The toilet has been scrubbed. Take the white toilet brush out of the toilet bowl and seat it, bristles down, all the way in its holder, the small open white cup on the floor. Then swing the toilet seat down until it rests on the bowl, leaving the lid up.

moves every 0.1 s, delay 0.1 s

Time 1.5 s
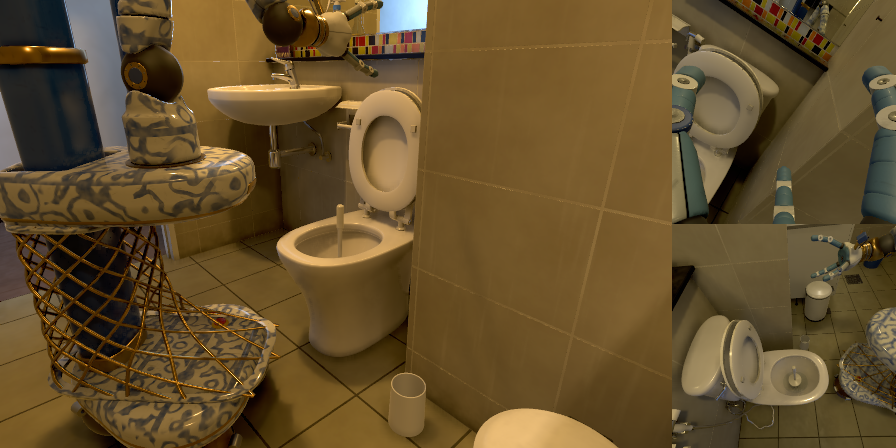C520 R512478508560507580580501440142t500418647i571541647m429541647e422411460

hold
R500504502499500500500t500506500i495497500m505497500
R500511506497499501500t500512500i490494500m510494500
R500518511494498502500t500511500i490494500m510494500
R500524514492498503500t500509499i491495499m509495499
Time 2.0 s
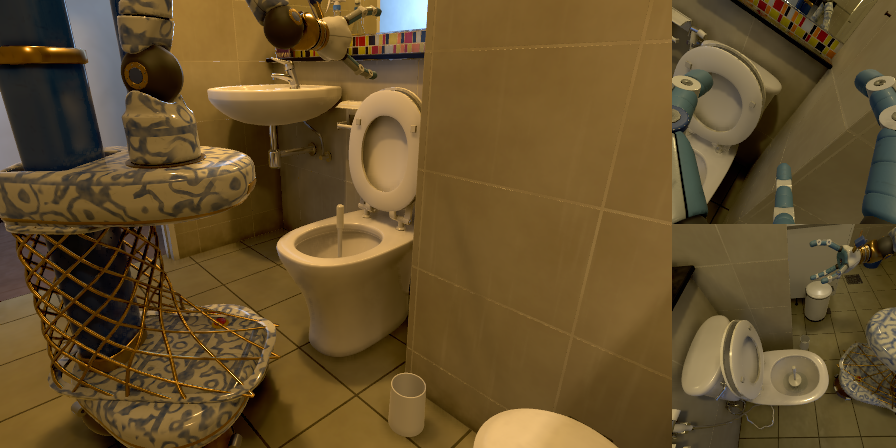C520 R512484511559513580581499441124t500430647i561535647m439535647e424412460

R500528517491498503500t500506500i491495500m509495500
R500529517491498503500t500505500i490495500m510495500
R498529518490498503500t500506500i490494500m510494500
R497529518490499503500t500507500i490494500m510494500
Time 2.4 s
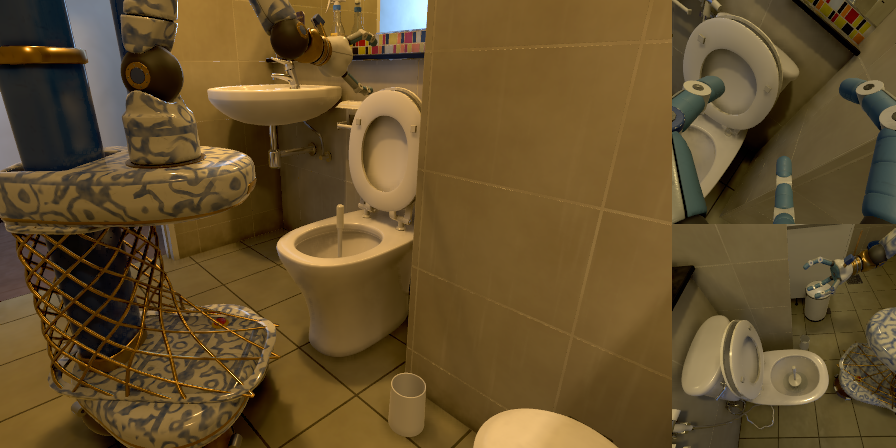C520 R511496518556524579582494444105t500436647i551530647m449529647e431413461

R495530518491498503500t500508500i490494500m510494500
R494530518491498503500t500508500i490494500m510494500
R494529517491498503500t500508500i490494500m510494500
R493529517491498503500t500508500i490494500m510494500
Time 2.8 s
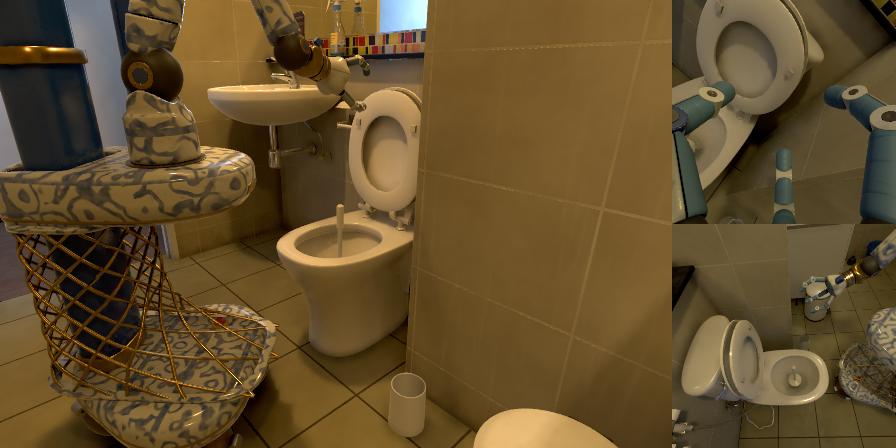C520 R508509525553537577584490447080t500446647i539523647m461523647e438415464

R493530517491498503500t500508500i489494500m511494500
R493530518491498503500t500510500i489494500m511494500
R493529517491498503500t500512500i489494500m511494500
R492529517491499503500t500512500i494496500m506496500
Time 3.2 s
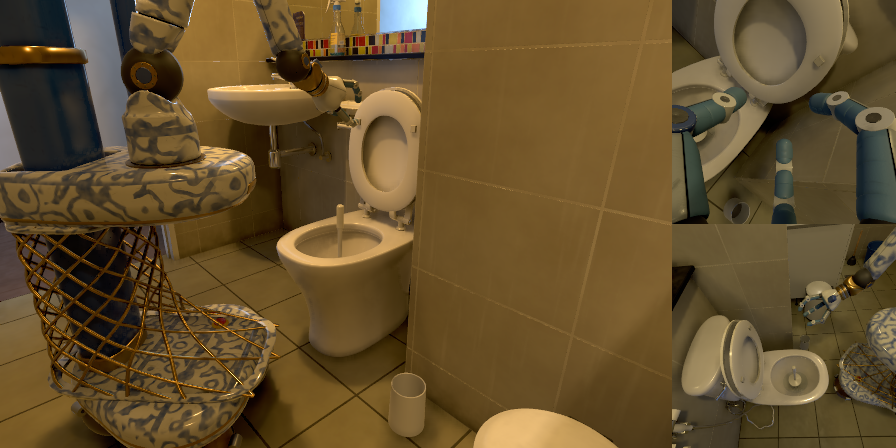C520 R505523533549549572586486451054t500458647i527516647m473516647e445419469

R492529517491499502500t500512500i495497500m505497500
R492529517491498503500t500513500i496498500m504498500
R492529516491498503500t500501499i497498499m503498499
R491529516491498503500t500510497i485491494m515491494
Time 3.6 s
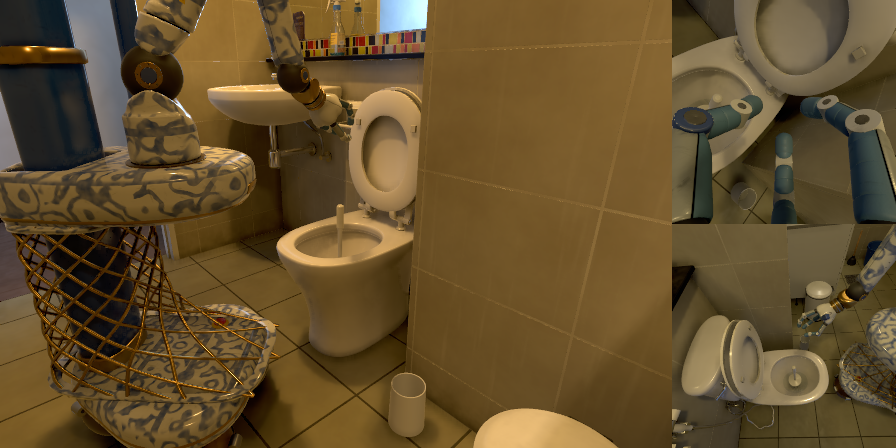C520 R501536540545560566588482456036t500471647i521512647m479512647e451423477

R491530516491498503500t500504500i499500500m501500500
R492530516491498503500t500507498i493496497m507496497e505513532
R492530516491498503500t500516493i484491490m516491490e499514538
R493530515491499502500t500500501i505503502m495503502e496515540
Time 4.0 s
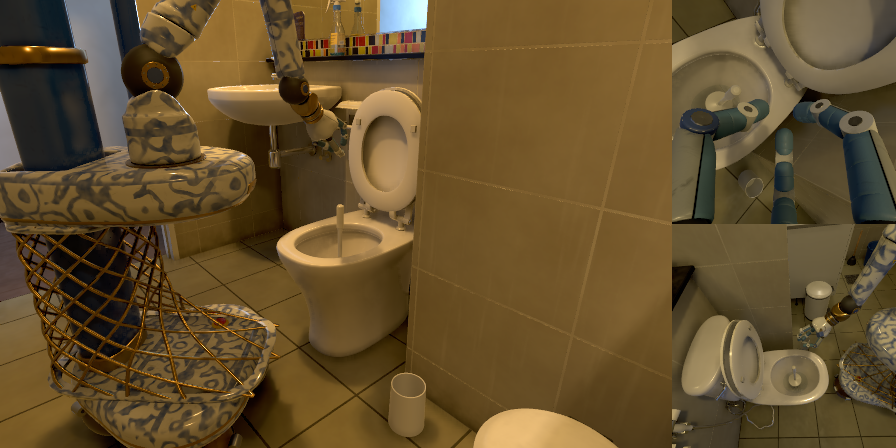C520 R497550547540570559590480461015t500480644i511507642m489507642e453429491

R494530514491499502500e495517540
R494531513491498503500e493518539
R496532512490498503500e492521538
R497533510490498503500e492523536
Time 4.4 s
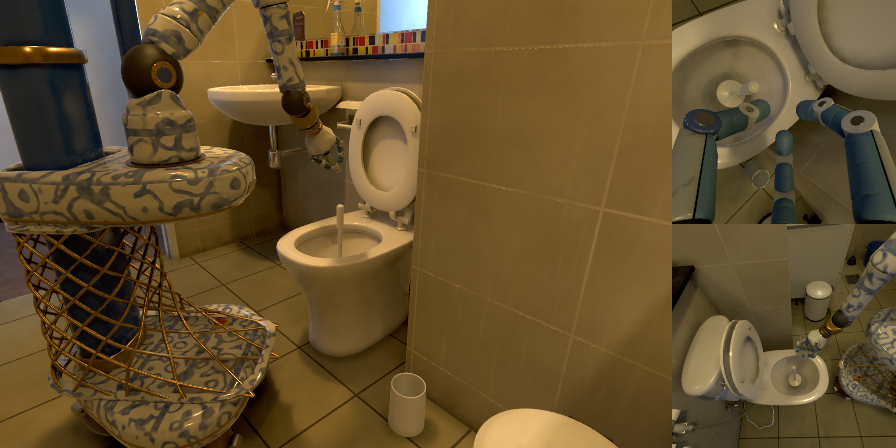C520 R495565552536579549592479467031t500476647i520512647m480512647e450438508

R499533508491498502500e493524533
R500531507491498502500e494525529
R500528506492499502500e495523524
R501524504493499502500e496520518
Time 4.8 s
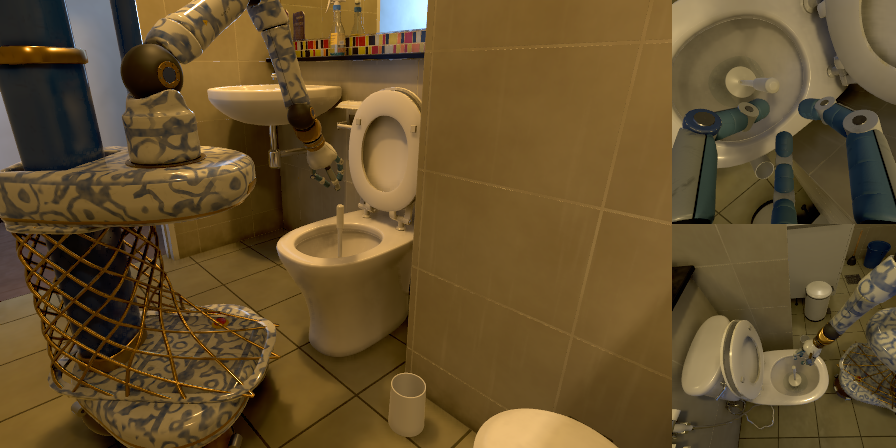C520 R494580556532587538594477473032t500476647i521512647m479512647e448449520

R502518503494499501500e498516513
R501513502496499501500e499512509
R500508500498500501500
R500503500
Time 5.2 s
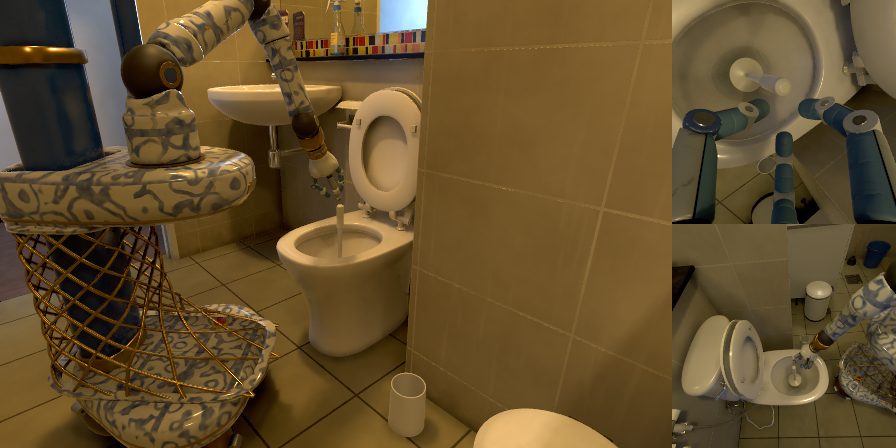C520 R495585556530589534594477475032t500476647i521512647m479512647e447454524

hold
R500500500
hold
R501502503
R503504507
R503505509
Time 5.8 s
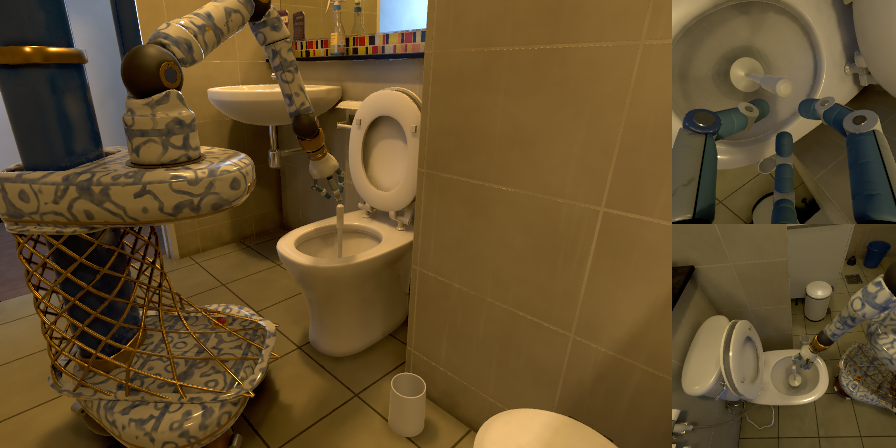C520 R495586557530589534594477475032t500476647i521512647m479512647e448455525

R503505508e497508507
R505509509e498513509
R509515511e502519509
R508523509
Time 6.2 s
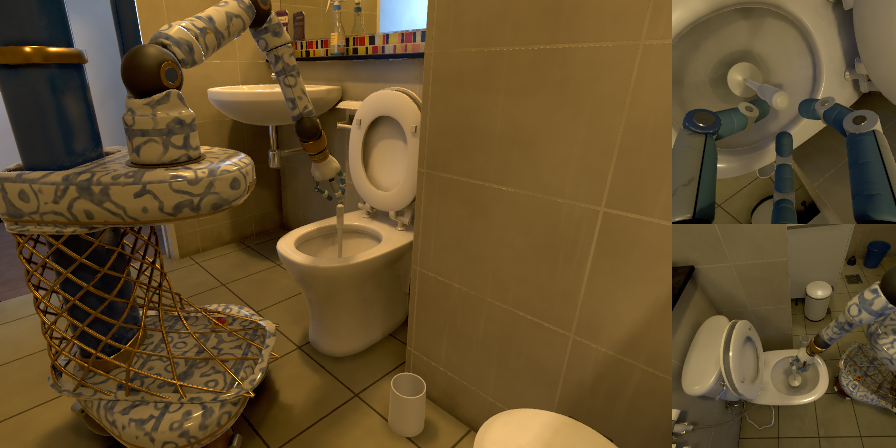C520 R498591562530589534594478475032t500476647i521512647m479512647e448461528

R503531504t500501500i499499500m501499500
R500531501t500505500i495497500m505497500
R500523500
R500514500t500505500i495497500m505497500
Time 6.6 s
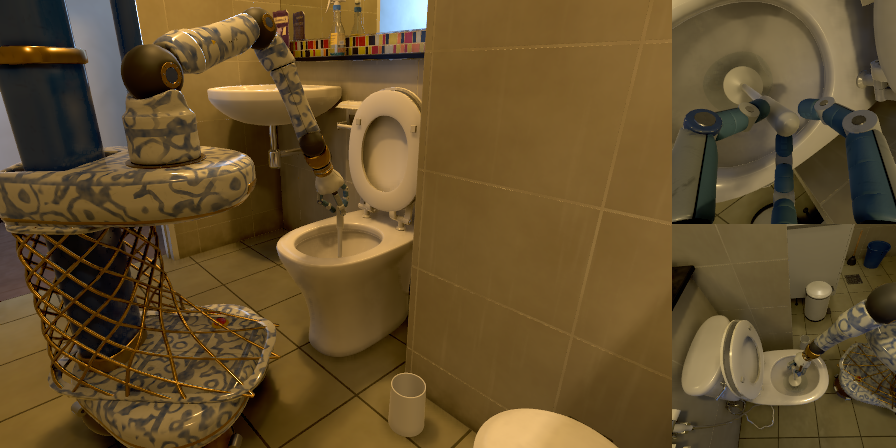C520 R498603563530589533594478475025t500480647i518510647m482510647e448473533

R500508500i495497500
R499505499t500508496i489493494m511493494
Rt500520489i474485481m525484482
Rt500530480i463479466m536477467
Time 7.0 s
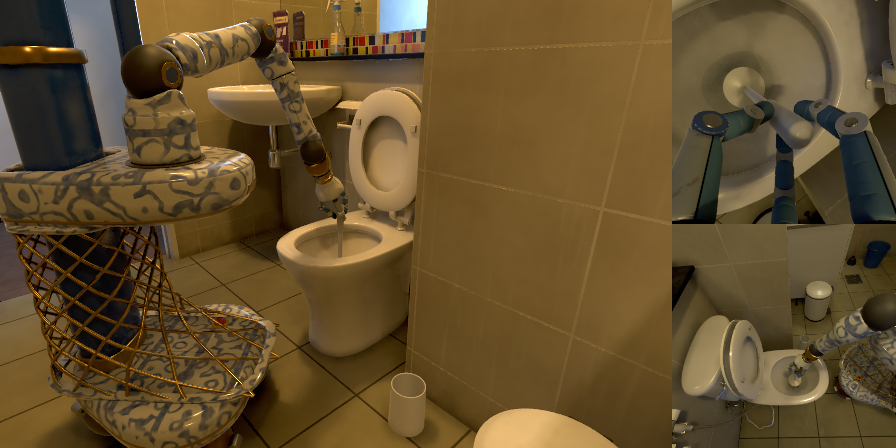C520 R498605563530589534594477475021t500482646i516509647m485510647e448475534

Rt500531479i462479465m537477466
Ri463479467
R501500500t500530481m536476467
Rt500529481
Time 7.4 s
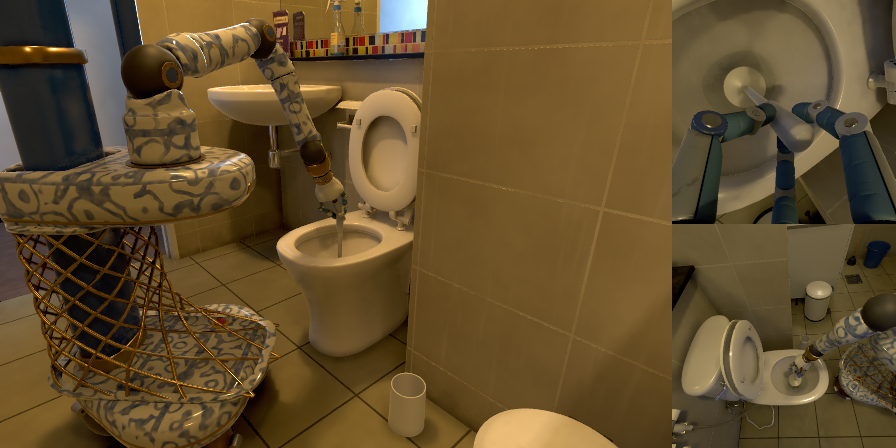C520 R498606563530589533594478475018t500484645i514509646m486510646e448475533

Ri463479466
hold
R500492500500500500500
R499479501499500501500
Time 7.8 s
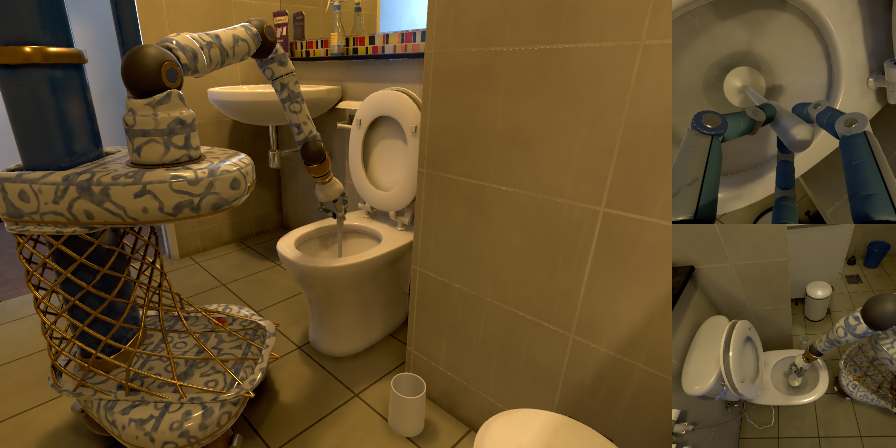C520 R498604563530590533594478475018t500483645i514508646m486510646e448474533

R499465501497500502500
R499455501496500502500
R499448500497500503500i465480469m536475467
R499444499497501503500
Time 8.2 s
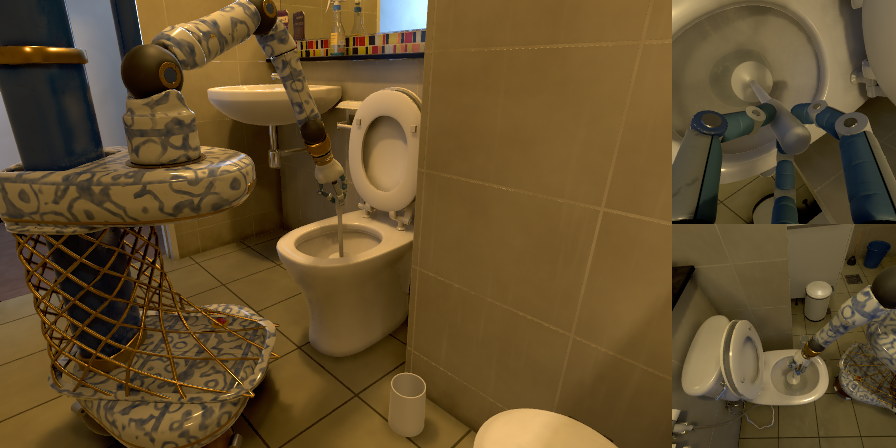C520 R497583563527592528595480475018t500483645i513508645m485510646e452456522

R500442498497502502500e514457453
R501444497498502502500e508463456
R501443496499502501500e503466457
R501444494500503501500e497470461
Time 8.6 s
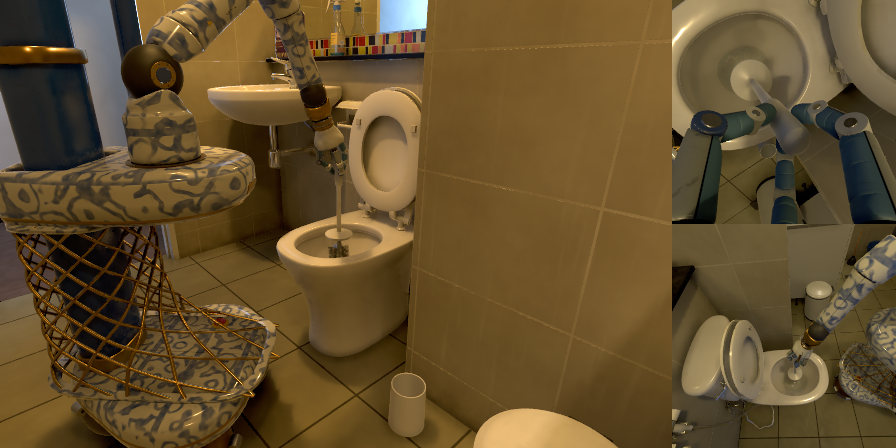C520 R498562562527593525594480473018t500483645i513508645m485510646e455439504

R502444494500504501500
R503444493500504501500
R506448486500505500500m536474466
R509453476500506500500
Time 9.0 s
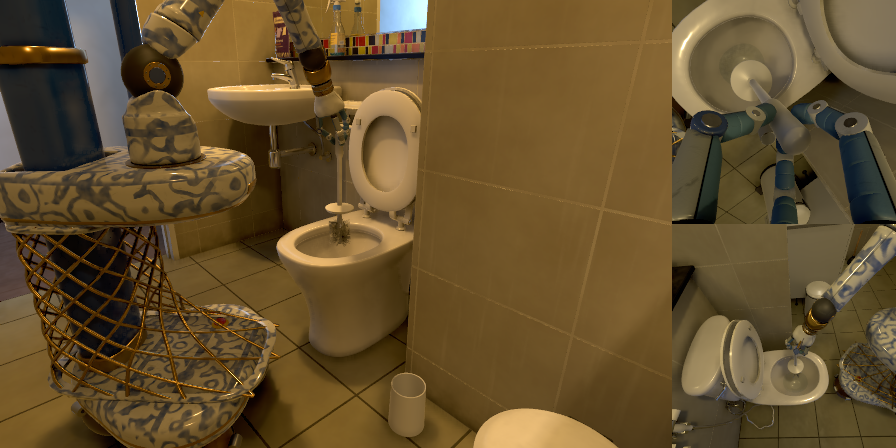C520 R500536556529593523592480466018t500483645i513508645m485510646e451427489

R513465465500507501500
R517478455500508501500e494488467
R518489450499508501500e498492468
R518495449499508500500e497494472
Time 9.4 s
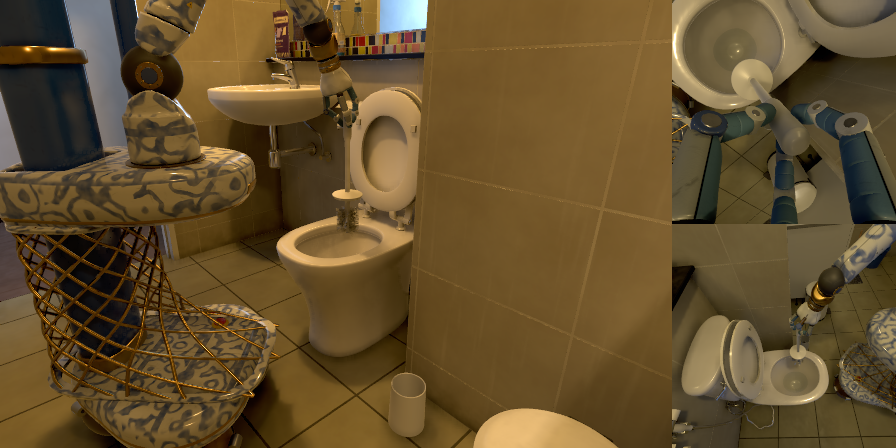C520 R508527537530593520587481455018t500483645i513508645m485509646e448421474

R517498448500508500500e497495473
R516499447500508500500e496496473
R514500446500508500500e496497473
R512502447500508500500e496498475
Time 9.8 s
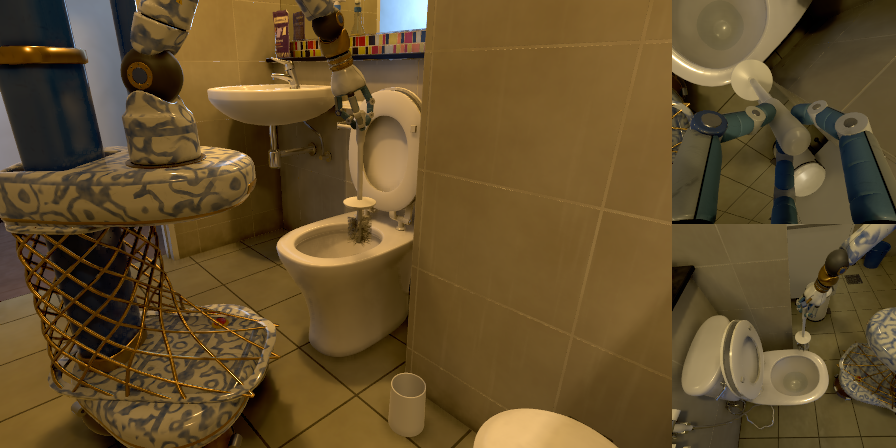C520 R515527517533593517582481446018t500483645i513508645m485509646e447419462

R511508448499508500500
R510517451499509500500
R512528458500509500500
R513538466500509500500
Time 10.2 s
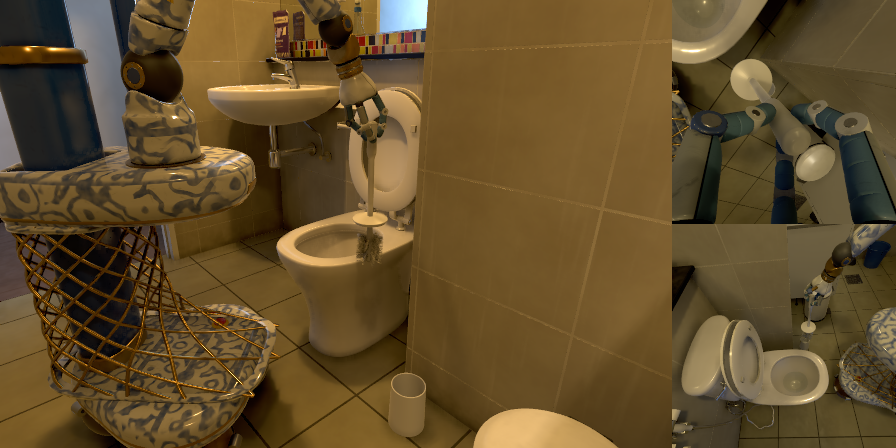C520 R521535495534593512574481436018t500483645i513508645m485509646e449421455

R514544472499508500500
R514546476499508500500i465480470m535474465
R515547477500508500500e532523522
R515547478500508499500e531526527
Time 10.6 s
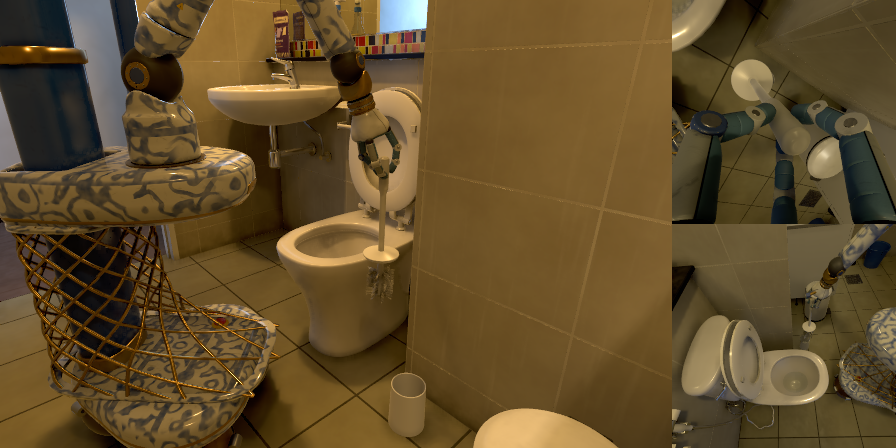C520 R529558483535593508565482426018t500483645i513508645m485509646e463430460

R516546477499508499500e531530526
R516546476499508499500
R516544474499507499500
R515540473499505499500
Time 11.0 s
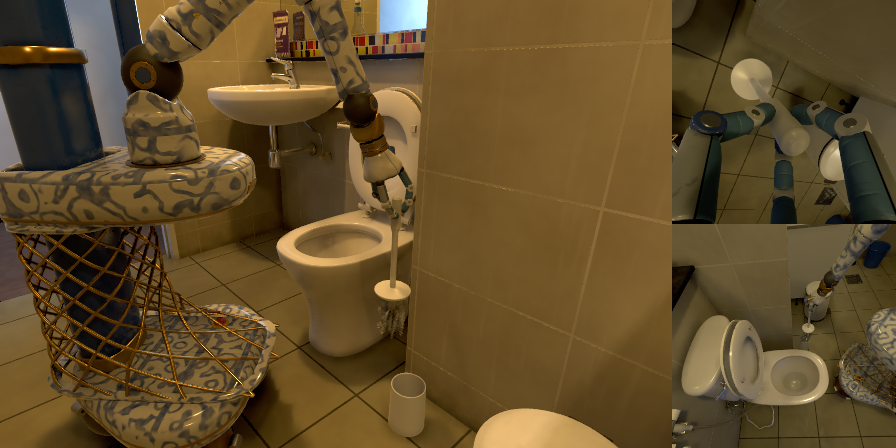C520 R535576474535593504557482420018t500483645i512508645m484508646e476445468

R514534473500504499500i467480471
R512529476500504499500
R509522481
R507516486499501500500
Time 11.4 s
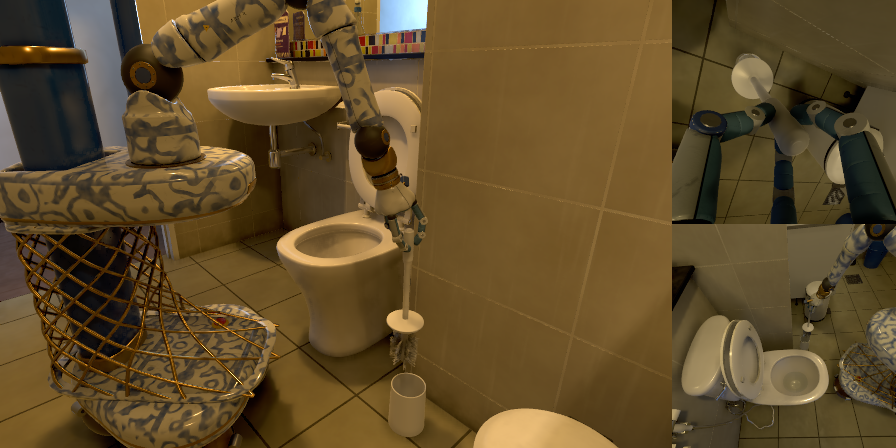C520 R540590463536593502553481417018t500483645i513508645m484508646e484457466

R504509492500501500500
R502503497
hold
hold
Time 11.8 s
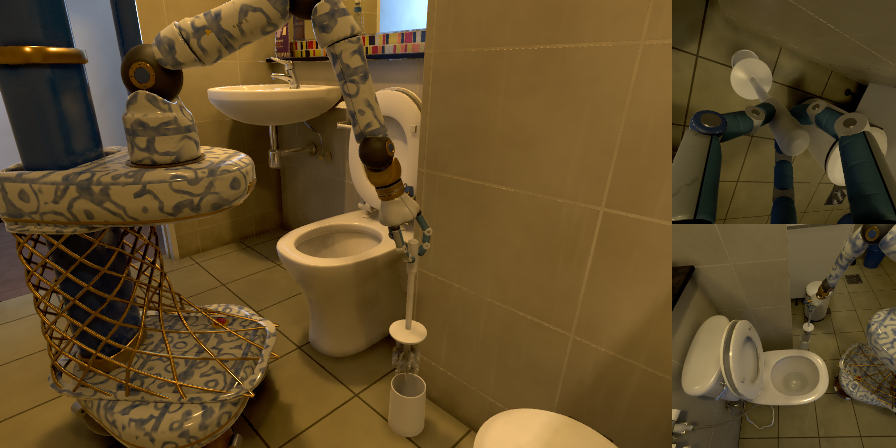C520 R541592461536593502552481417018t500482645i513508645m484508646e485459464

R500500501
R504507507499500500500t499531480i467481472m536475465
R508516512498500500500
R509522513
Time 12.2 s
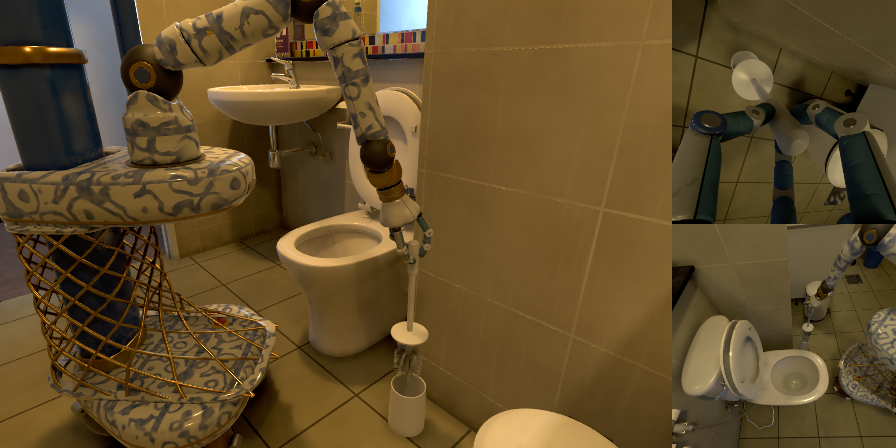C520 R543595464536593500552480417018t500483645i512508645m484508646e487463468

R507525511499500500500
R504528507499500500500
R502531503t499530480i468480473e507530510
R500534500
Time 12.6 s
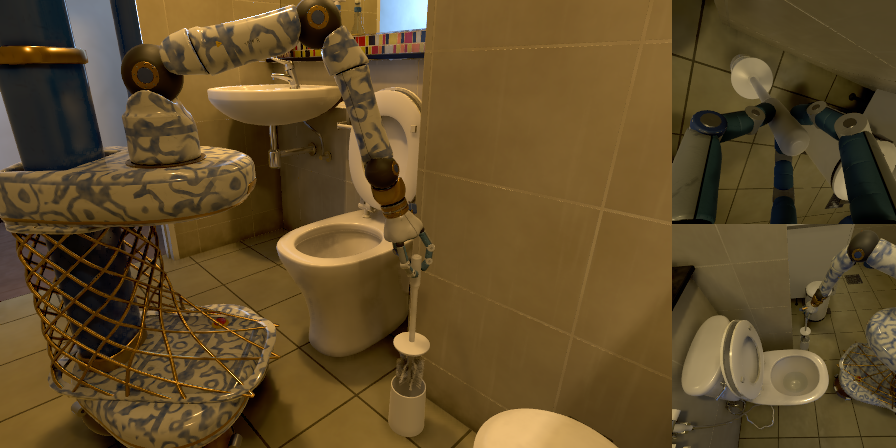C520 R545608467535594499552480417018t500483645i513508645m484508646e490475473

R499536500
R500537500
R500538500
R500533500t499531480m537475463
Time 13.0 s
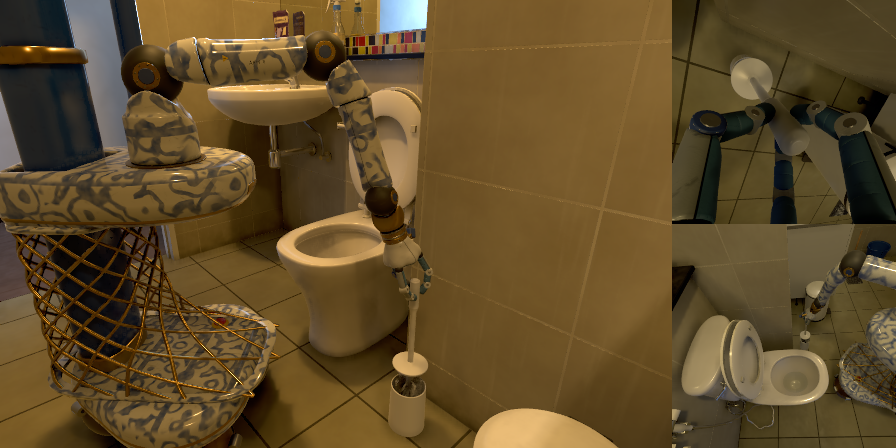C520 R545625467535594499552480417018t500482645i513508645m485508646e492491475

R499526500
R500519499t499531480m536475464
R500513500
R500510500t499531480i469481474
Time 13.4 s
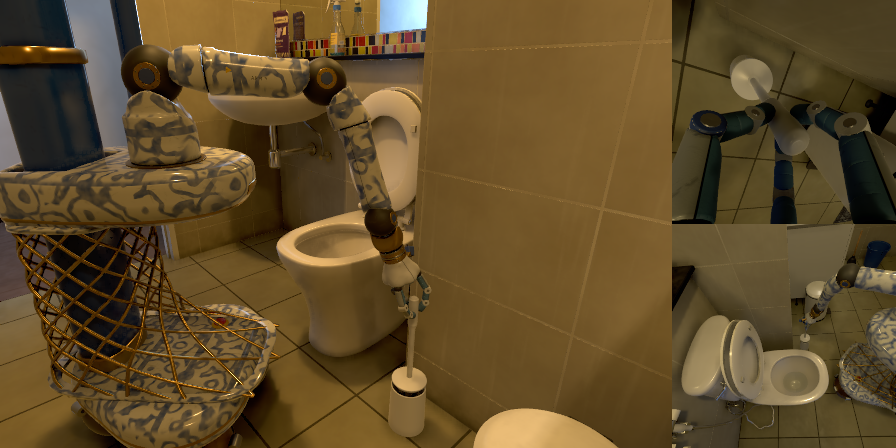C520 R545635467535594499552480417018t500482645i513508645m485508646e492501476

R500509500
R500506500
hold
hold
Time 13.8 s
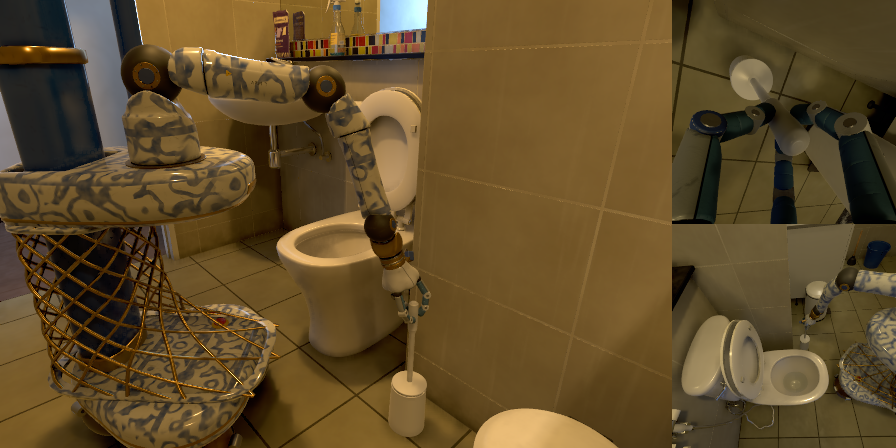C520 R545637467536593499552479417018t500482645i513508645m485508646e491504476

R500500500
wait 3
R500499500
Rt499531480i470481475
Rt499531480
R500500500t499531480
Rt499530481i471481477m536477466
Rt499515492i485490491m519486487
R500501500t500499500i499500500m500499500
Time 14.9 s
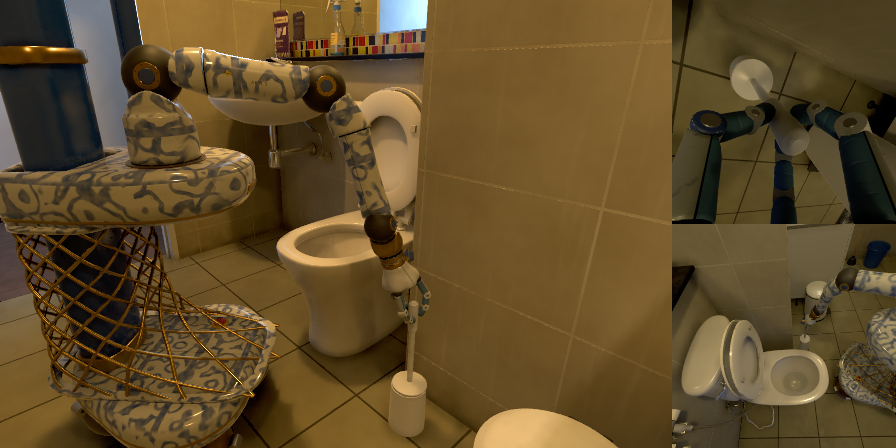C520 R545636467536593499552479417018t500482645i513508645m485509646e491503476

Ri500501500m499500500
Rt500499500i501501500m499500500
Rt500499500i501501500m499500500
Rt500497500i502501500m498501500
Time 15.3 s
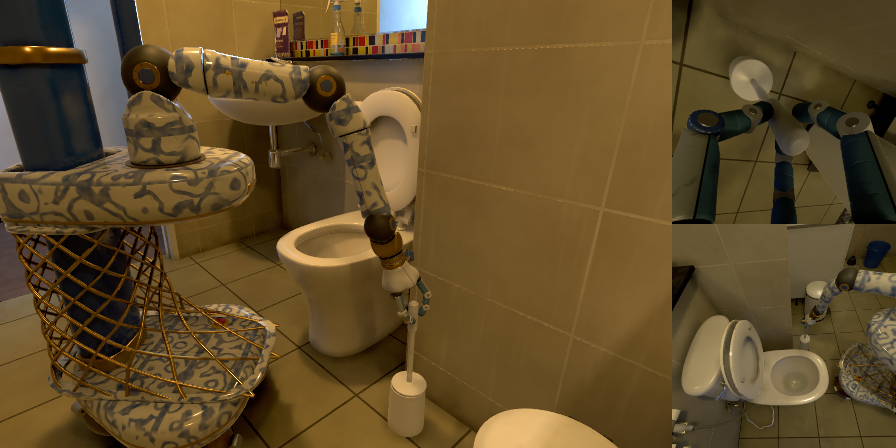C520 R545637467536593499552479417023t500480646i515509646m483510646e491503476

R500501500t500490500i510505500m491505500
Rt500488501m490506500
Rt500493501i508504501m493504500
Rm498502500
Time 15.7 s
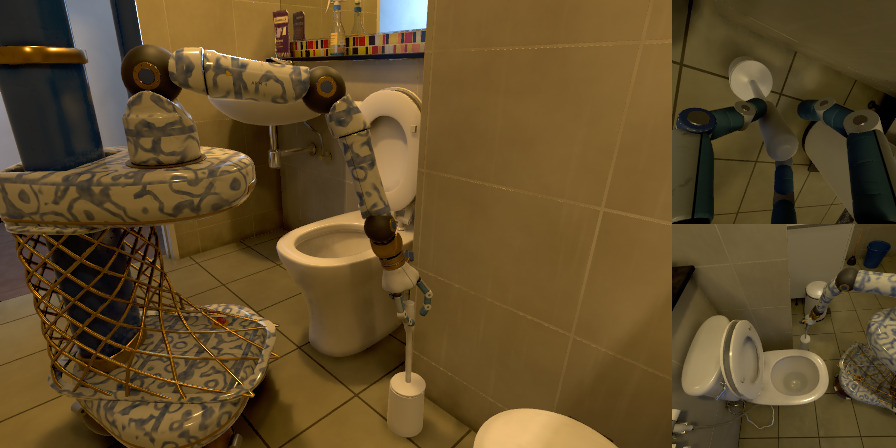C520 R545637467536593499552479417043t500469646i524514646m474515646e491504476

Rt500501500i502501501
hold
Rt500501500
Rt500501500
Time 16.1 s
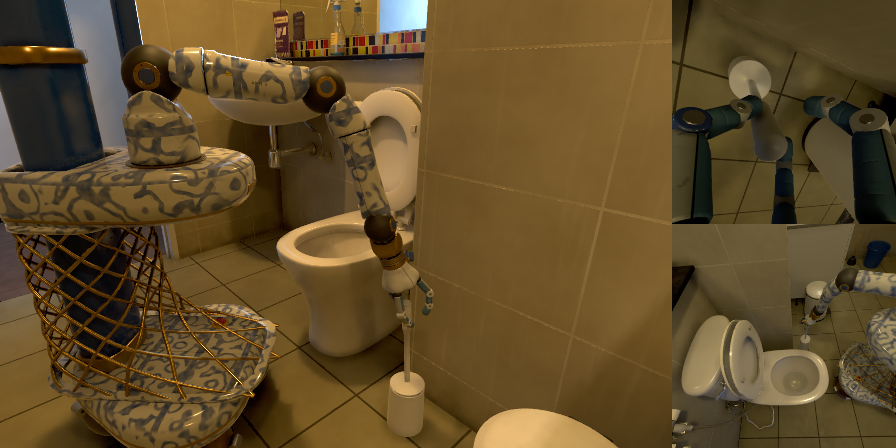C520 R545637467536593499552479417044t500469647i525515647m474516646e491504476

Rt500501500
Rt500501500
hold
R500494500
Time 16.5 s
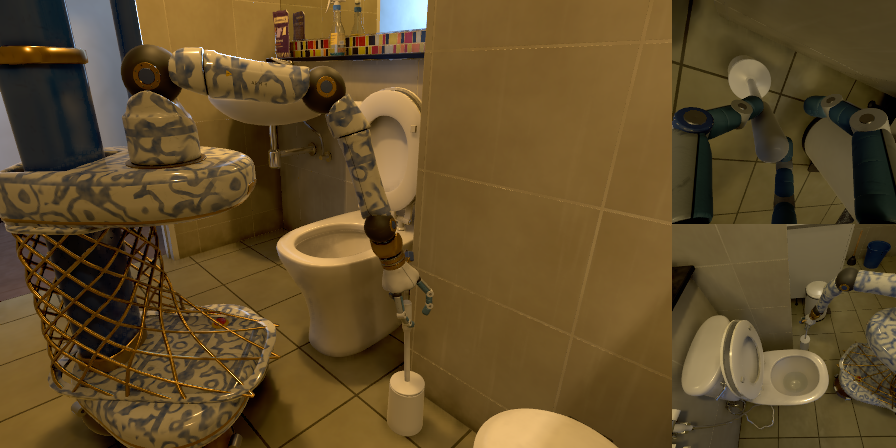C520 R545637467536593499552479417044t500470647i525515647m474516646e491504476

R499483499
R498470501
R495459505501501500500
R490452510502501500500
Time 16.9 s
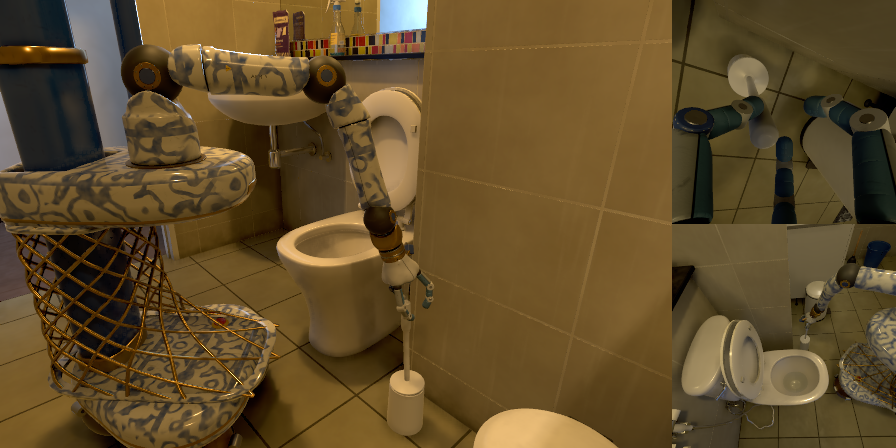C520 R544625468536593500552480417044t500470647i525515647m474516646e491492479

R484452516503501500500e492449509
R479454522504502500500e488450511
R475457525505502500500t500499500e484454516
R474458526505502500500
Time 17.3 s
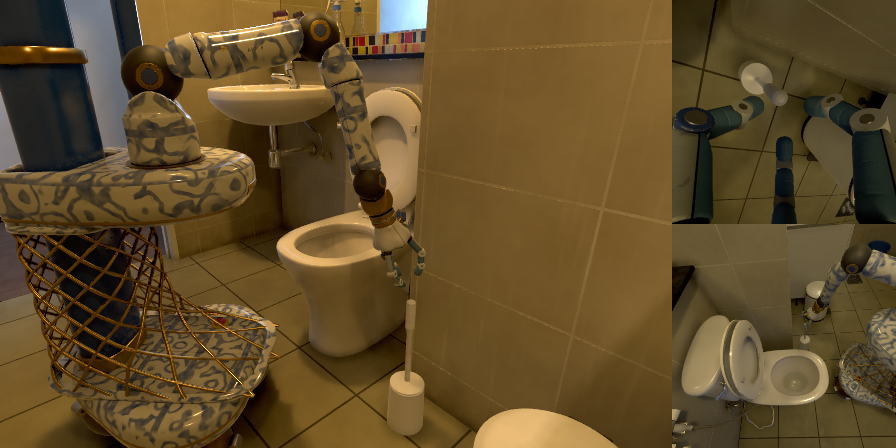C520 R535604476537593504550484415044t500470647i525515647m474516646e486470486

R474459527505502500500
R474459528505502500500
R475460528505502500500
R476460528505502500500
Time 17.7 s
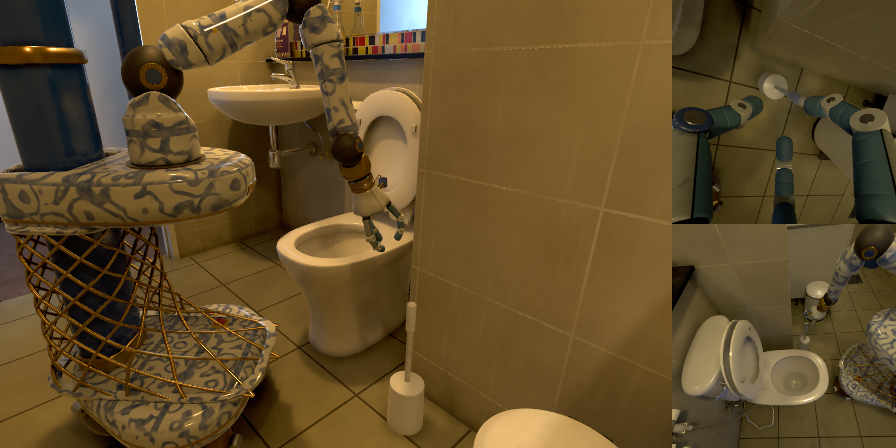C520 R523586488538592510547490412044t500470647i525515647m474516646e474452492

R476459529505502500500
R478459530505502500500
R480459532505502500500e465465502
R487461536505502500500e466470500
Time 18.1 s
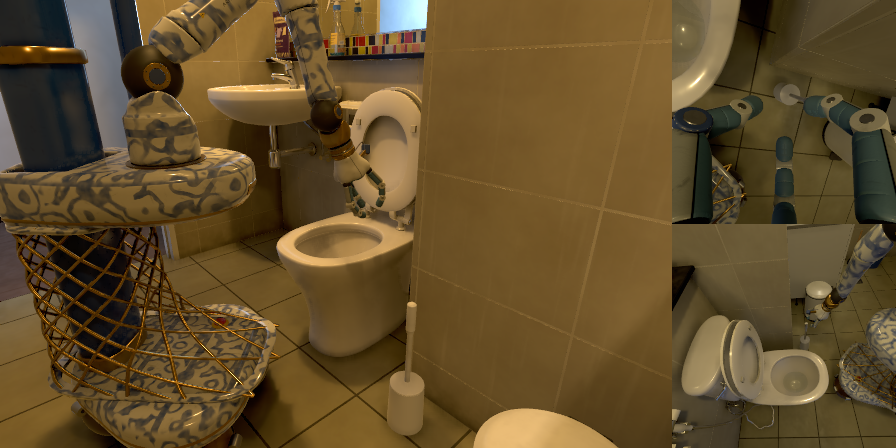C520 R514570499539591515544496410044t500470647i525515647m474516646e459435493

R497465540505503500500
R506468542505502500500
R513470545506502499500
R517473545506502499500
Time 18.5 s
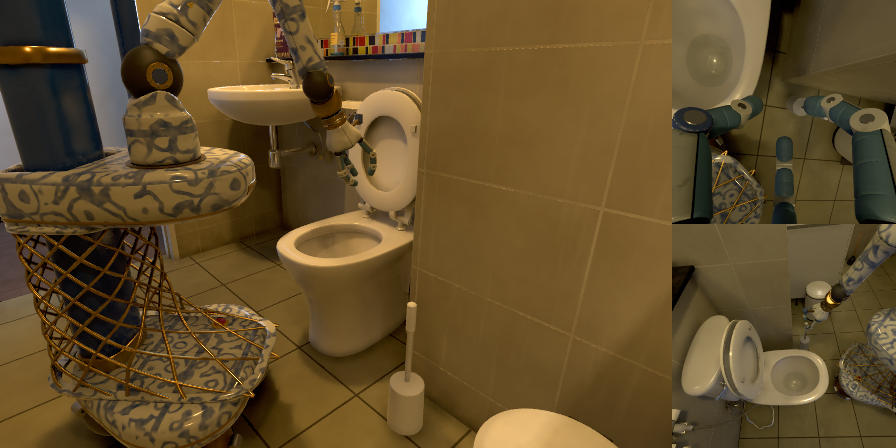C520 R513555517540589520541502409044t500470647i525515647m474516646e451428489

R518475545505502499500
R519474545505502499500
R518473546505502499500
R517473545506502499500
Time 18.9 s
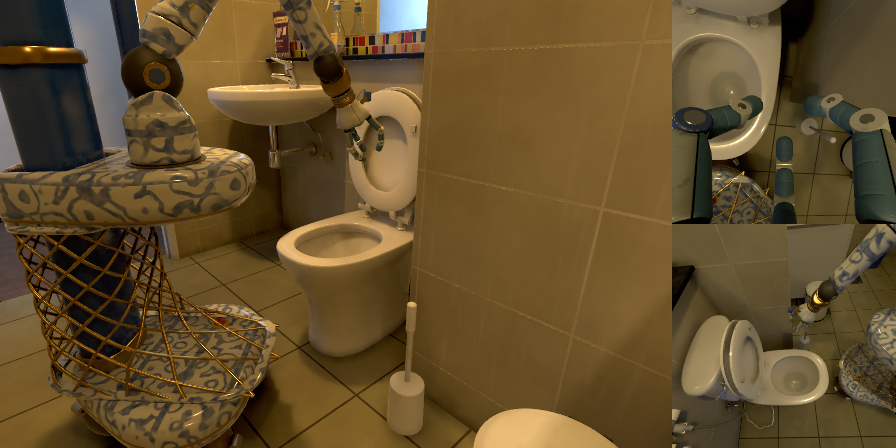C520 R520544537542587525538509408044t500470647i525515647m474516646e453428487

R515472544506502499500
R511470544505502499500
R505467543505502499500
R500465541506502499500
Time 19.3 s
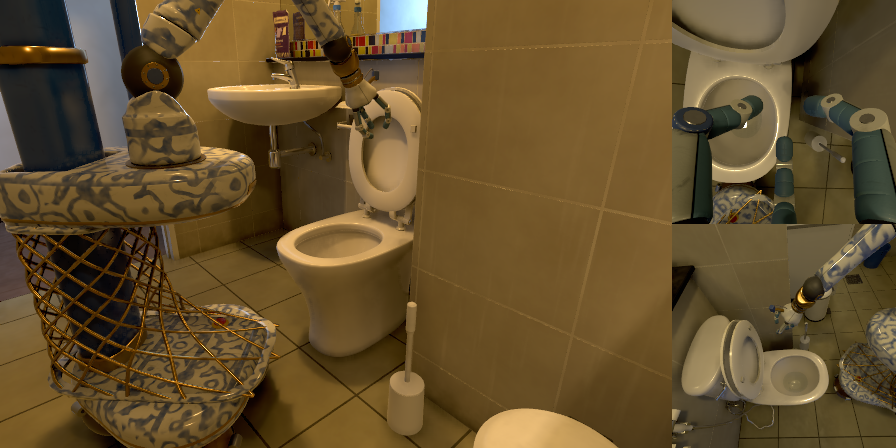C520 R525529559543585531534516408044t500470647i525515647m474516646e454430489

R496463540506502499500e496499504
R495463540505502498500e498500504
R498464540505502498500e499503509
R504469541506502499500
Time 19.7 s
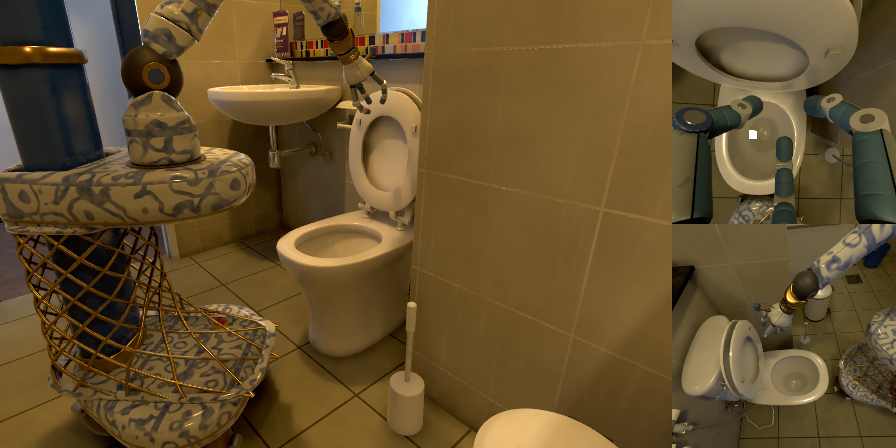C520 R523512577546581536532523408044t500470647i525515647m474516646e453430492

R515479541506502499500
R524490538506502499500
R527498530505502499500
R524502522
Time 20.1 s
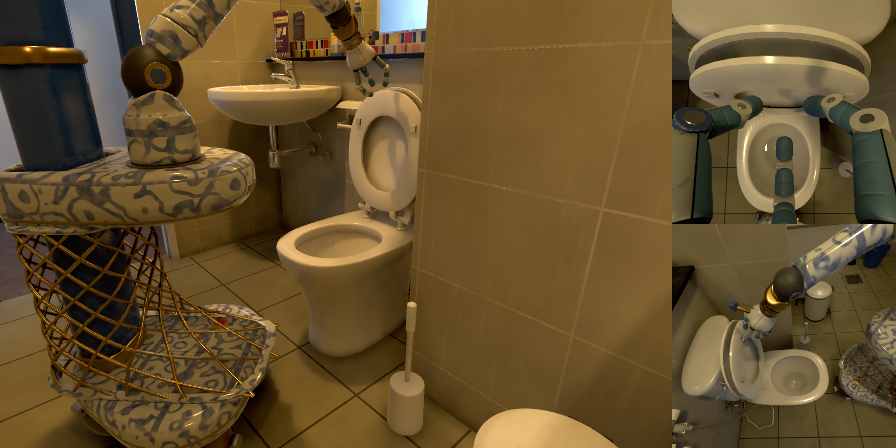C520 R531507594547578541529530409044t500470647i525515647m474516646e460441501

R518503515503500498500
R512503510
R505501504
hold
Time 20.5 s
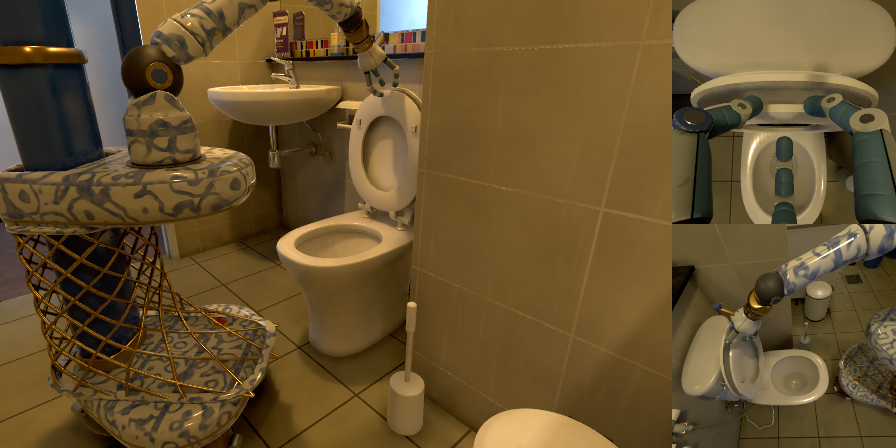C520 R537508599548577542529532410044t500470647i525515647m474516646e463447505

hold
R500500499500501500500
R501502499
R500504500
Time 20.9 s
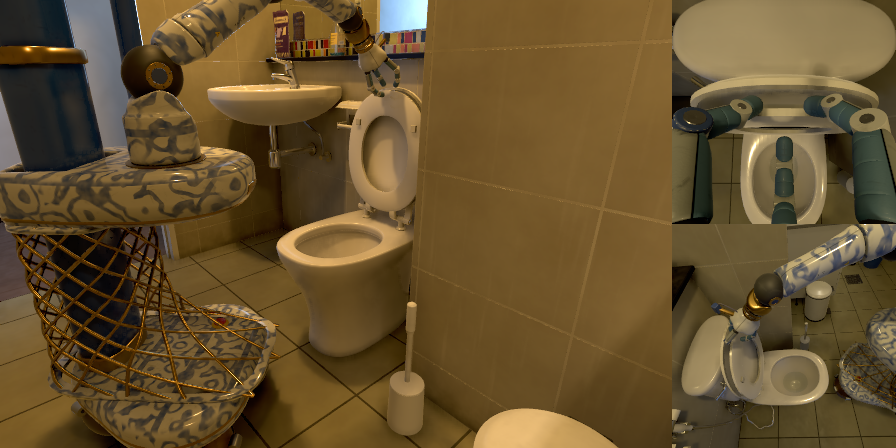C520 R537508599548577542528532409044t500470647i525515647m474516646e463447505

R500505499501500500500
R500505499
R500505499
R500505500
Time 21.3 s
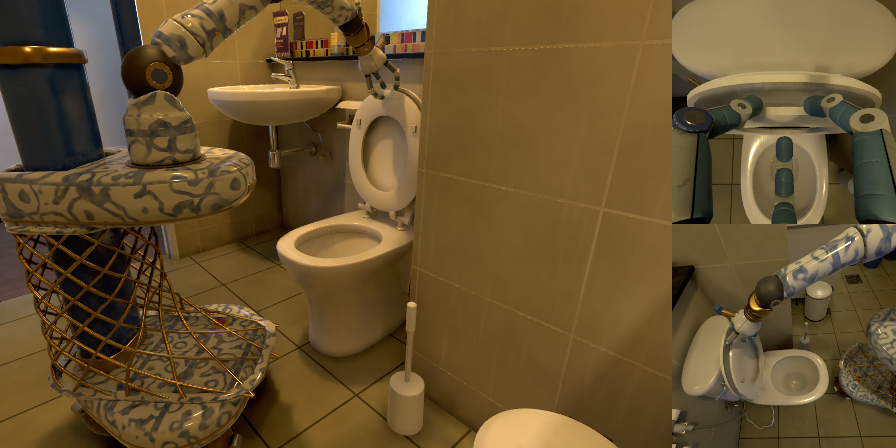C520 R537510598548576543528533410044t500470647i525515647m474516646e463447505

R499505500
R499505500
R500500500
Ri499501500
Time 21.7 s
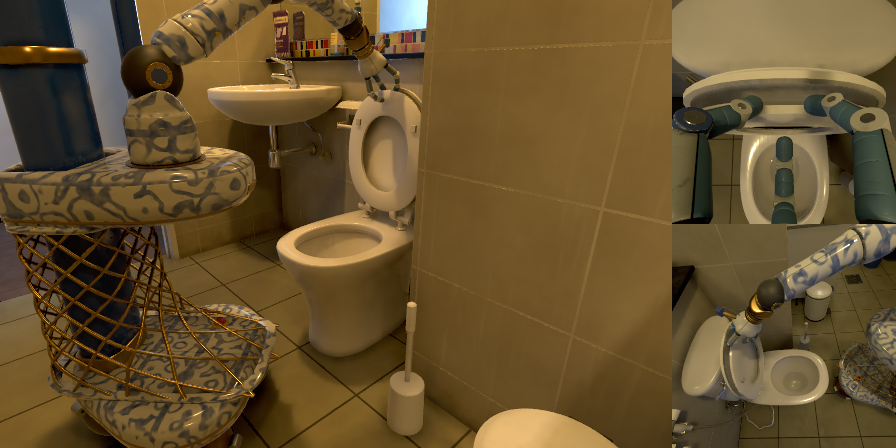C520 R537512598548576543528533410045t500470647i527514647m474516646e463447505

hold
hold
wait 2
R499500499
R497500497
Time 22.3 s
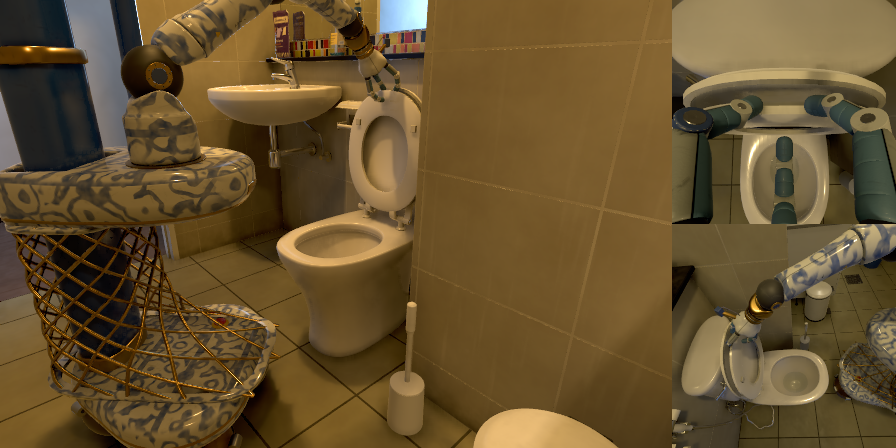C520 R537511598548576543528533410045t500470647i526515647m474516646e463447505

R494501495499500500500
R489501491
R484501488i499501499
R480501483
